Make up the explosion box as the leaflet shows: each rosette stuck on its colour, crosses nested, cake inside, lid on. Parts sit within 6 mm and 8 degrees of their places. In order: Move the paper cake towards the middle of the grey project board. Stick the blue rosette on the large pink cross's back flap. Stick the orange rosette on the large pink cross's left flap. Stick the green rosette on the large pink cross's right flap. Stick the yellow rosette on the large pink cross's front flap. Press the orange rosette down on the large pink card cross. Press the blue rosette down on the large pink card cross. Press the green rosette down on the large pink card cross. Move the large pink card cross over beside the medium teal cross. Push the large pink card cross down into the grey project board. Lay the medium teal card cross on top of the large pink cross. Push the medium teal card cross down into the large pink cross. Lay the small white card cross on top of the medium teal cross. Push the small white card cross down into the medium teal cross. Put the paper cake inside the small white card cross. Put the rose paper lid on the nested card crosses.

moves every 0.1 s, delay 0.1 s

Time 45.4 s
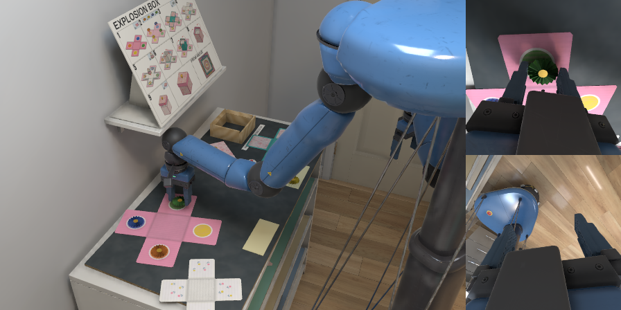C535 R652735579500600500584500554094e648698502 L458749530501600500593499463048e522687482

hold
hold
hold
L500503500
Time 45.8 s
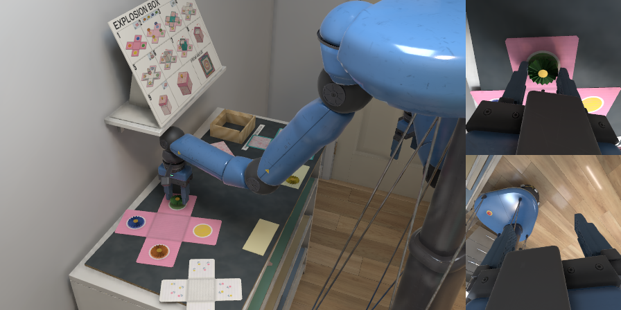C535 R652735579500600500584500554094e648698502 L458749530500600500593500463048e522687482

L500506499
L500507499
L500506500
L500504500
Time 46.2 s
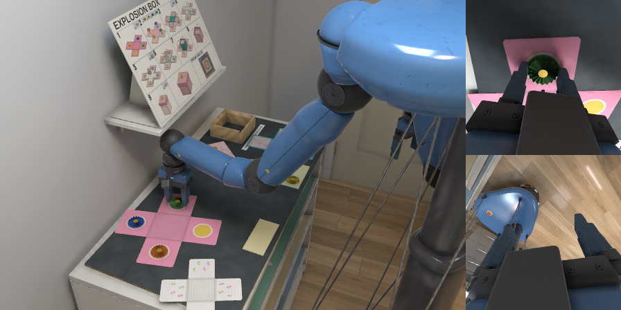C535 R652735579500600500584500554094e648698502 L458752530500600500593500463048e522687482

hold
hold
L500500500
L500501500
hold
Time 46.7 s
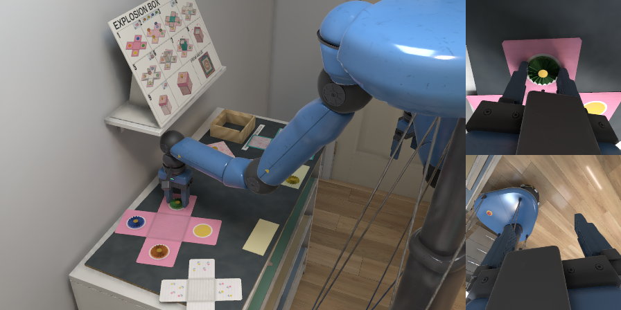C535 R652735579500600500584500554094e648698502 L458753530500600500593500463048e522687482

hold
L500501500
hold
L500502500500501500511
hold
L500502500500500500500
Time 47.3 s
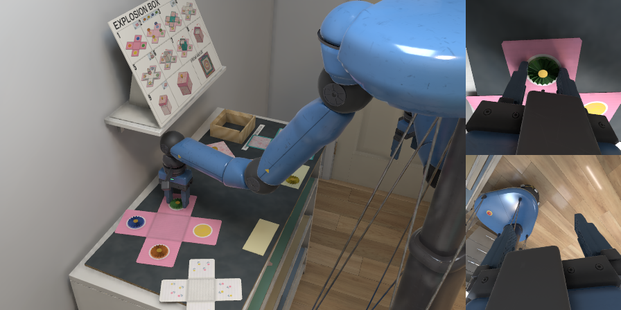C535 R652735579500600500584500554094e648698502 L458753530500600500593500462048e521687482

hold
L500500500
hold
hold
L500494500
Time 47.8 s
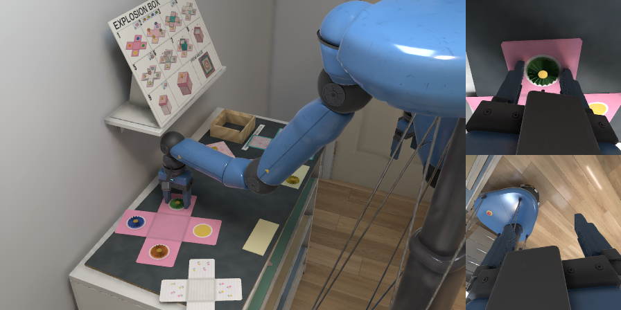C535 R652735579500600500584500554094e648698502 L458753530500600500593500462059e522687482

L502489499
L508489497
L516491494
L526491489
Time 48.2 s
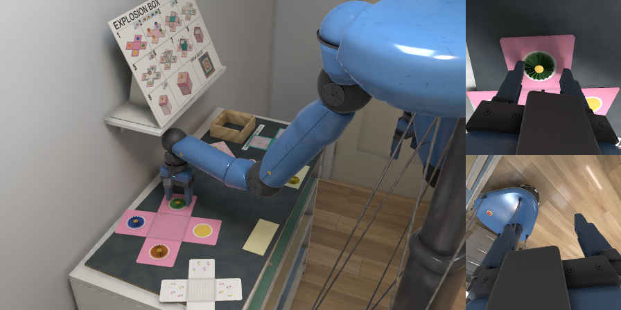C535 R652735579500600500584500554094e648698502 L461749529500600500593500462059e525689480

L536492486
L544494489
L548494494
L549496503
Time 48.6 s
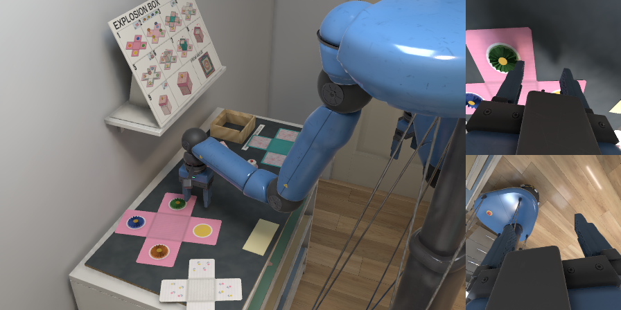C535 R652735579500600500584500554094e648698502 L477746524500600501593500462059e536694473

L549498511
L548499518
L547499523
L545500525
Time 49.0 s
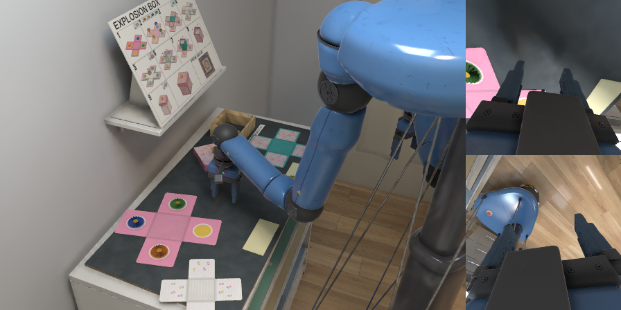C535 R652735579500600500584500554094e648698502 L501745531500600500593500462059e549697467

L545500526
L545500526
L545500526
L544500526
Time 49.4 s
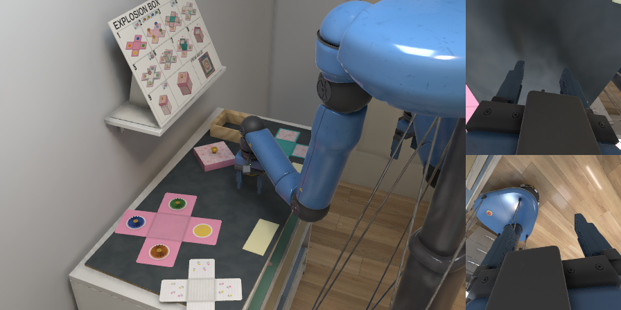C535 R652735579500600500584500554094e648698502 L521745542500600500593500462059e552697469

L544500527
L544500527
L544499526
L541500524
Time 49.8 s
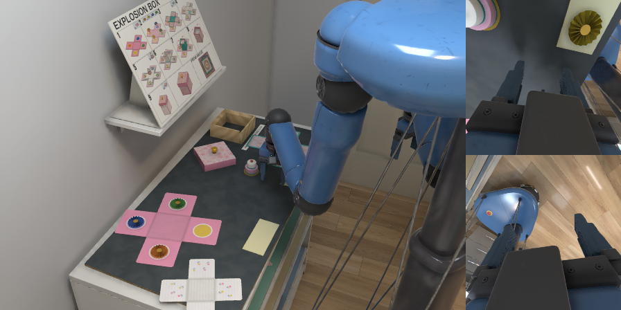C535 R652735579500600500584500554094e648698502 L541745553500600500593500462059e554696475

L535500521
L526500515
L518499510
L509499506
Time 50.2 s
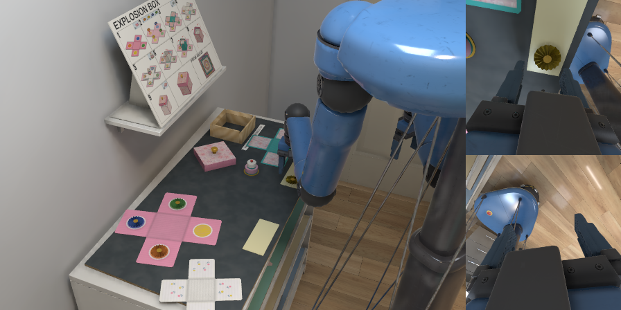C535 R652735579500600500584500554094e648698502 L553745560500600500593500462059e556695480

L502500502500500500500
hold
hold
L500507500
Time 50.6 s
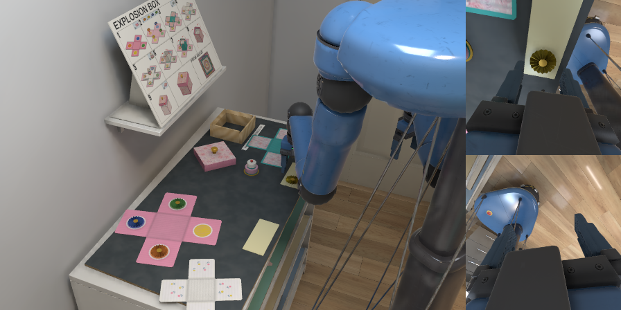C535 R652735579500600500584500554094e648698502 L554745561500600500593500463059e557695482

L500514501
L500517500
L500515500
L500509500
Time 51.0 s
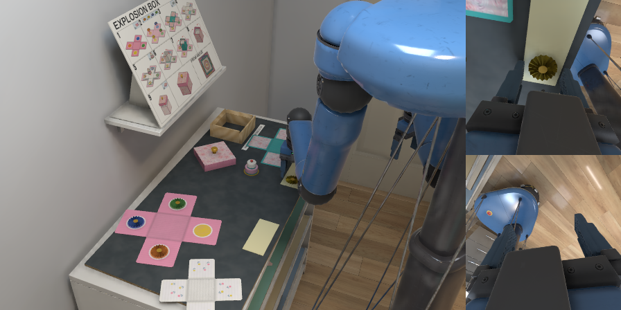C535 R652735579500600500584500554094e648698502 L554752561500600500593500463059e557695481

L500502500
hold
L500499500500500500497
L500500500500500500496
hold
